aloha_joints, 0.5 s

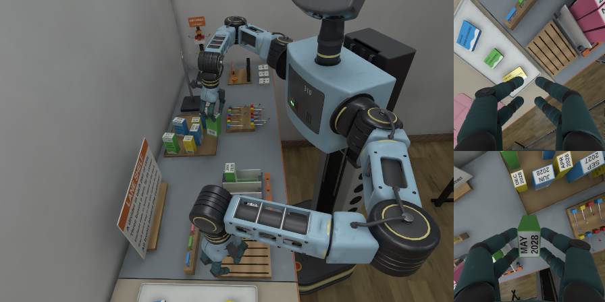R joints 105 78 -98 138 -89 91 15, 353 -258 1027, 10 -4 -99, -71 -71 -4, 31, tips 19 -24 130, 19 23 130, -19 23 130, -19 -23 130. L joints 99 63 -97 100 -86 90 -119, 479 307 1017, 0 0 -100, -92 -40 0, 17, tips 19 16 131, 19 -16 131, -19 -17 131, -19 16 131. Torso joints 725. Base. Camera 490 596 1656, -14 -70 -70, -95 30 -12
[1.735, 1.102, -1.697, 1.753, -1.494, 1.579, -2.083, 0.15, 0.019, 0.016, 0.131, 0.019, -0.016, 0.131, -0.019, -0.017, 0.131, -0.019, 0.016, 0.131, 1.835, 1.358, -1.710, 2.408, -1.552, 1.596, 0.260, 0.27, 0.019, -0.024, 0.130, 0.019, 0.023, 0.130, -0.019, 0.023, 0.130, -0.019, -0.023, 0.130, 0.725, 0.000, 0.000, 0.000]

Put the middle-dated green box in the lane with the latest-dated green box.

[1.735, 1.104, -1.695, 1.755, -1.493, 1.579, -2.083, 0.15, 0.019, 0.016, 0.131, 0.019, -0.017, 0.131, -0.019, -0.016, 0.131, -0.019, 0.016, 0.131, 1.844, 0.785, -1.659, 2.416, -1.497, 1.555, 1.591, 0.14, 0.019, -0.018, 0.129, 0.019, 0.012, 0.127, -0.019, 0.012, 0.127, -0.019, -0.012, 0.127, 0.725, 0.000, 0.000, 0.000]
